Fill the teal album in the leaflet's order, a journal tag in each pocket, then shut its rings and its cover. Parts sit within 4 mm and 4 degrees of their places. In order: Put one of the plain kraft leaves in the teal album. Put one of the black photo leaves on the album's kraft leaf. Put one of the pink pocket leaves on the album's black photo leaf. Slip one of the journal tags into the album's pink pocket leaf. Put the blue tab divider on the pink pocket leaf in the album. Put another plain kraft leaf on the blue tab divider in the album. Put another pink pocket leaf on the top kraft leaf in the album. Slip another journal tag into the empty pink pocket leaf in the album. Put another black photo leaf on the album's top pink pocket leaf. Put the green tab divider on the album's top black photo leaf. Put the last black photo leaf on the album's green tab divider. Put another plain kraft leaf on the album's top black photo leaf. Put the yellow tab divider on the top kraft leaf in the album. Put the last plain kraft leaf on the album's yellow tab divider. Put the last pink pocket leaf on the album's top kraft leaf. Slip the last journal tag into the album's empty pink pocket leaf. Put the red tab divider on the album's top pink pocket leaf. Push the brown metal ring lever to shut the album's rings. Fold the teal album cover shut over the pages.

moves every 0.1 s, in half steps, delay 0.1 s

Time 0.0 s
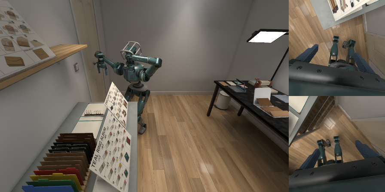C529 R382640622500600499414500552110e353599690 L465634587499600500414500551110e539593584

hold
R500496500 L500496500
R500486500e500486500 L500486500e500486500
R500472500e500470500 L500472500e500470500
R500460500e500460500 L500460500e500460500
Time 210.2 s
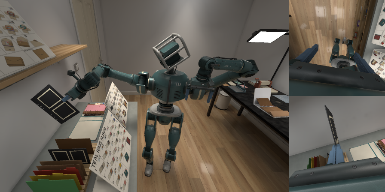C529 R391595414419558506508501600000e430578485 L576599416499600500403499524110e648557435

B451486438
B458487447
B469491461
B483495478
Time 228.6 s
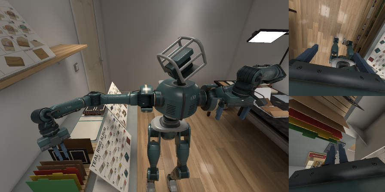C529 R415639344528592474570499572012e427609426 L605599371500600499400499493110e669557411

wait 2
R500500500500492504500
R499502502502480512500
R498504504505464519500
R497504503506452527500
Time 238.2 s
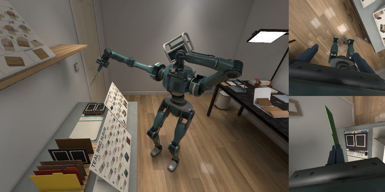C529 R391608559444582506582556509001e469599602 L557598450499600500430500571110e628557427

B502490500
B502483500
B502478500
B502473500
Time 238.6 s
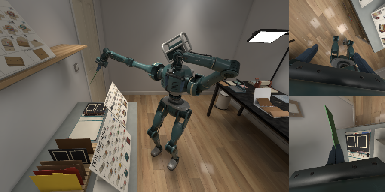C529 R386608562444582507582556509001e464599606 L552599453499600500430499571110e623557431

B503469500
B504467500
B504466500
B504465500
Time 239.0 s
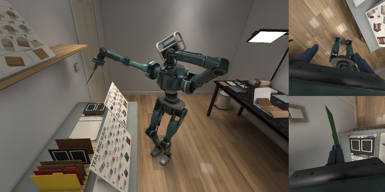C529 R375608571444582507583556509001e453599615 L541599462499600500430499571110e612557440

B504465500
B504468500
B503471500
B503476501
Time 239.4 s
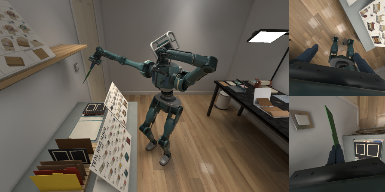C529 R364608581444582507583556509001e442599624 L530599472499600500430500571110e601557449

B502481501
B502486500
B501492499
hold
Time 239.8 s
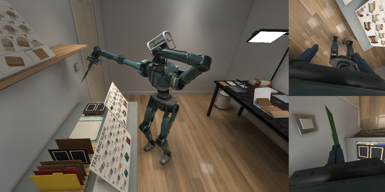C529 R359608585444582507583556509001e437599628 L525598476499600500430500571110e596557453

hold
hold
hold
hold
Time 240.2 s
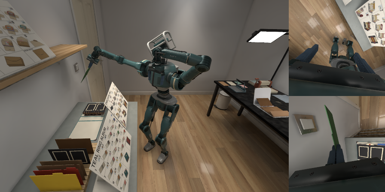C529 R359608584444582507583556509001e437599628 L525599475499600500430499571110e596557453

E505500
E526500
E558500
E592500
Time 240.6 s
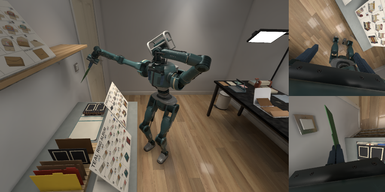C529 R359608584444582507583556509001e437599628 L525599476499600500430499571110e596557453

E619500
E634500
E634499
E620499
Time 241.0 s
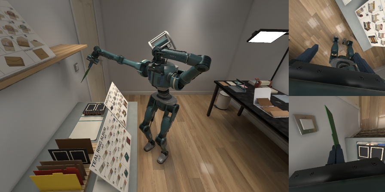C529 R359608584444582507583556509001e437599628 L525599476499600500430499571110e596557453

E592500
E556500
hold
hold
